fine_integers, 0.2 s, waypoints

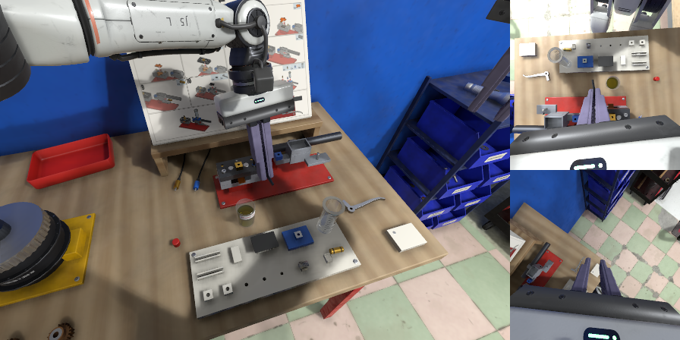R 452 -346 287, 19 -18 -97, -71 -70 0, 22. L 472 -20 120, -27 -14 -95, -40 92 -3, 4. Base. Head 0 48. Camera 148 0 483, 67 0 -74, 0 -100 0
45184,-34631,28720,27858,-11662,3735,2213,47166,-2021,11962,5671,-27809,1274,368,0,0,0,4,8364

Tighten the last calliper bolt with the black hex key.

45278,-34663,28711,27830,-11776,3729,2213,46923,-1035,11752,3224,-28163,925,0,1,2,1,-160,8366
